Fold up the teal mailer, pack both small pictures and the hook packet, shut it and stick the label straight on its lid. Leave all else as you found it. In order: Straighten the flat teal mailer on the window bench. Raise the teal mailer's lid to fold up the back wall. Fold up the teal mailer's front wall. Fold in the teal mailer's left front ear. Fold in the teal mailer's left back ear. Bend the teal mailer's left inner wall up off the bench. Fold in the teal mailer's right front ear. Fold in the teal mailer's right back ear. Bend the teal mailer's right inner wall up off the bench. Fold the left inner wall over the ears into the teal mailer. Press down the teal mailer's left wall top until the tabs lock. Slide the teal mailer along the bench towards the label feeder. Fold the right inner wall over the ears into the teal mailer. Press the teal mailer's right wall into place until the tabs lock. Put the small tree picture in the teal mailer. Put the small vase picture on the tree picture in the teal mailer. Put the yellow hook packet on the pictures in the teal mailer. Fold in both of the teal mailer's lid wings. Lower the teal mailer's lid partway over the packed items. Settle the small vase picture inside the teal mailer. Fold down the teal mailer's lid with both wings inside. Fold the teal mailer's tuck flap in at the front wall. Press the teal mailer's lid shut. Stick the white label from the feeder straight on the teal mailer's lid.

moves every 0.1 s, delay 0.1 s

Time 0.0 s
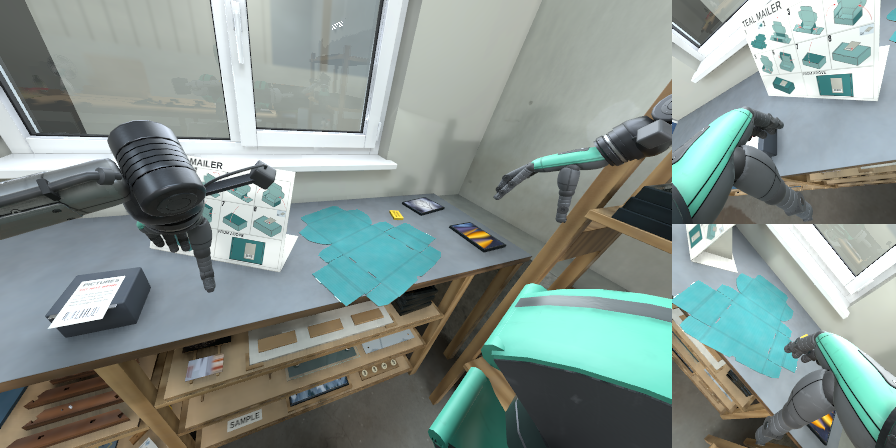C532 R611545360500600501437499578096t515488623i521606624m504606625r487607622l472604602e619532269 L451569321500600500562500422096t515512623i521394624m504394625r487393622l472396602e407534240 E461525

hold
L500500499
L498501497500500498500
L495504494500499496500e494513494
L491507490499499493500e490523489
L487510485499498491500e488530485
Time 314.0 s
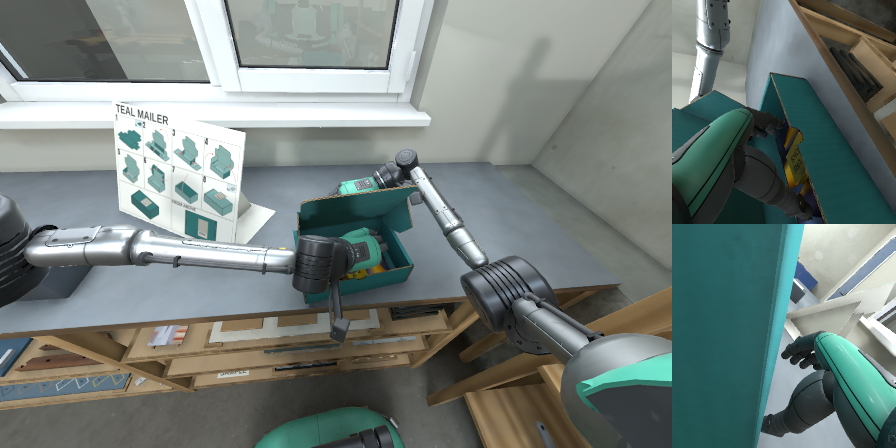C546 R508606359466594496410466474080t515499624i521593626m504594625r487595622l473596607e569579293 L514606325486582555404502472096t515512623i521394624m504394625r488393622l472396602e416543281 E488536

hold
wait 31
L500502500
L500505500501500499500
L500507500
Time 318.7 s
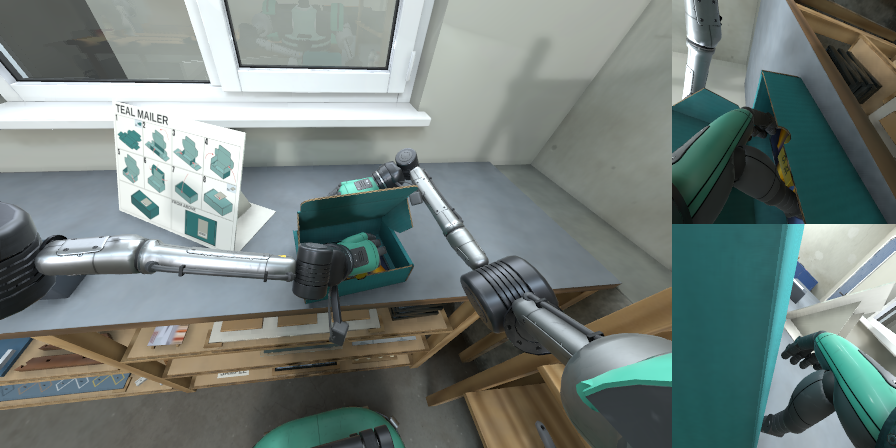C546 R508606359466594496410466474080t515499624i521593626m504594625r487595622l473596607e569579293 L514609325487582556404504472096t514512623i521394624m504394625r488393622l472396602e416546280 E488536

Lt501500500
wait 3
Lt502500500
hold
hold
L500501500
L500503500
Lt502500500
hold
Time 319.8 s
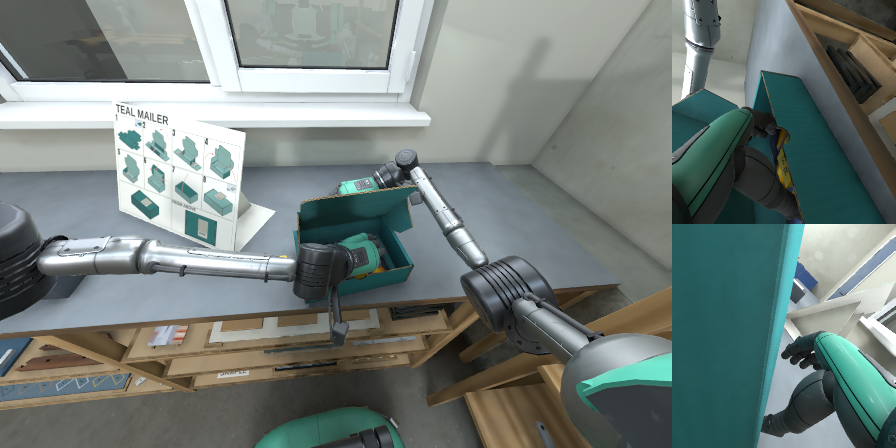C546 R508606359466594496410466474080t515499624i521593626m504594625r487595622l473596607e569579293 L515609325487582556404503472096t514513622i520394624m504394625r488393622l472396602e417546280 E488536

Lt503499500i501500500
Lt504498500
Lt504498501
Lt505497501
Lt505496502
L499502502t505495501i501501500e500498500
L498502506t505494502e500497500
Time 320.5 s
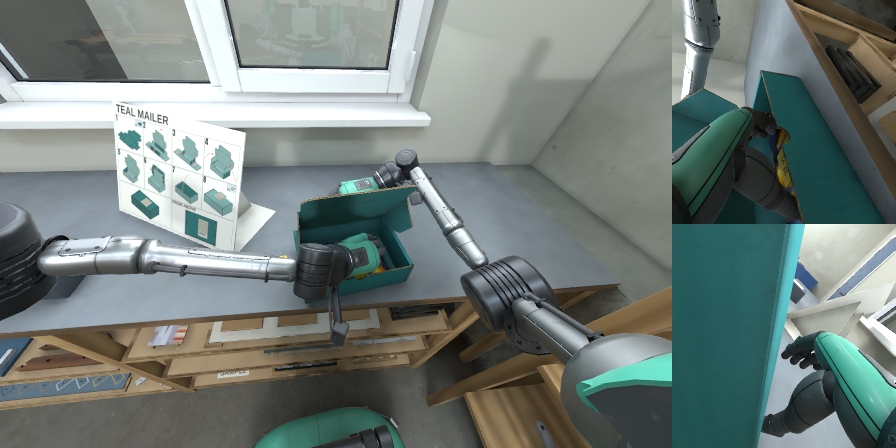C546 R508606359466594496410466474080t515499624i521593626m504594625r487595622l473596607e569579293 L515609325486582556404503472096t514513622i521394624m504394625r488393622l472396602e417546280 E488536

L497502510t505495501i501501500e499498500
L497503512t504496501e499500500
L496503513i501502501
L496503513i501504501
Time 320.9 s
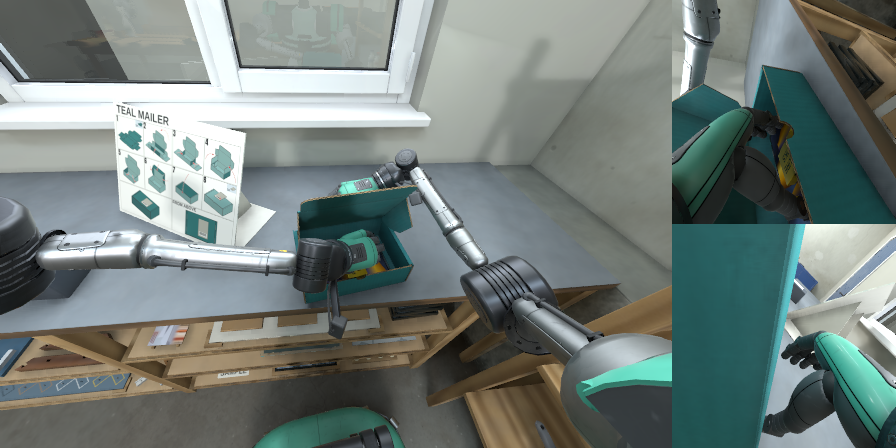C546 R508606360466594496410466473080t515499624i521593626m504594625r487595622l473596607e568579293 L514609328486582556404503472096t515511623i521394624m504394625r488393622l472396602e417544281 E488536

L496503513i500505501
L496503513t504498500i500505501
L496503512i500505502
Lt504499500i500506502
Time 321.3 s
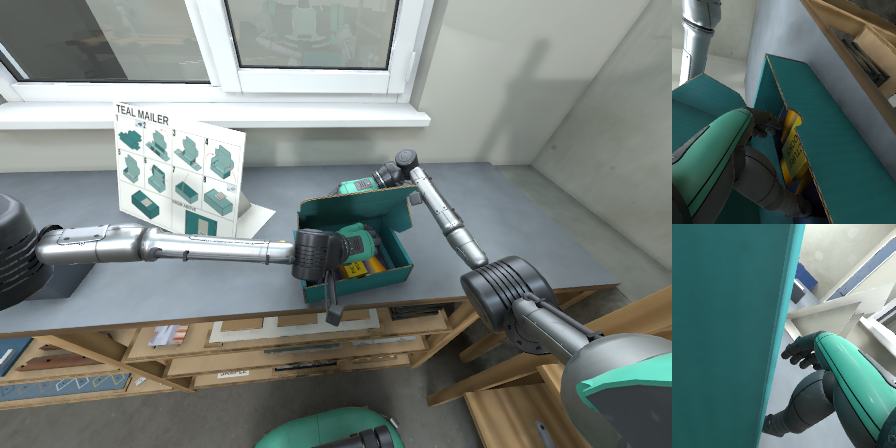C546 R508606360466594496410466473080t515499624i521593626m504594625r487595622l473596607e568579293 L513609332486582556404503472096t516510623i521397624m504394625r488393622l472396602e417543281 E488536

Li500507502
L499504502500500499500t505499501i500507502
Lt503498501i500507502
Lt503498500
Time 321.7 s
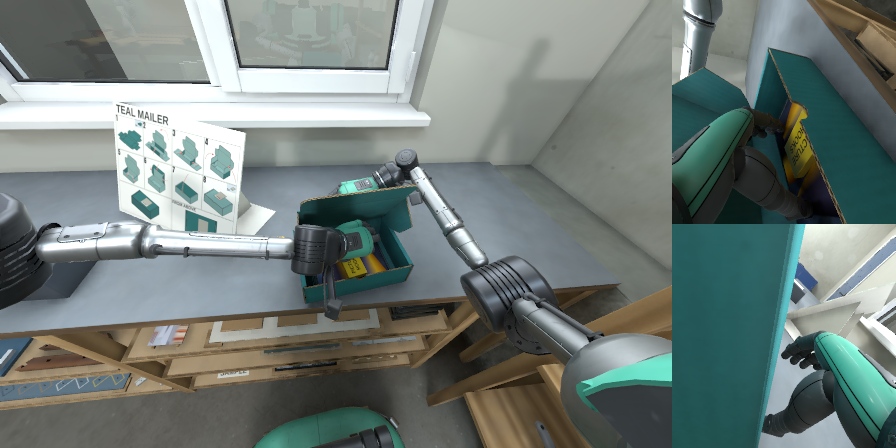C546 R508606360466594496410466473080t515499624i521593626m504594625r487595622l473596607e568579293 L512609334487582556404503472096t516511623i521401626m504394625r488393622l472396602e417543281 E488536

Li501504501
hold
Lt504497501i501502500
Lt503497501
Li501501500
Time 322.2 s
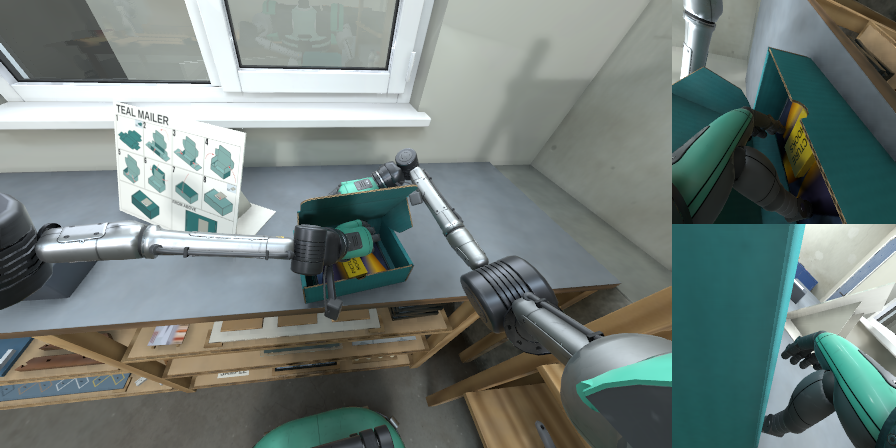C546 R508606360466594496410466473080t515499624i521593626m504594625r487595622l473596607e569579293 L512609334487582556404504472096t516510622i520402626m504394625r488393622l472396602e417543281 E488536

Li501502501
Lt502497501
Li502502500
Li502501500
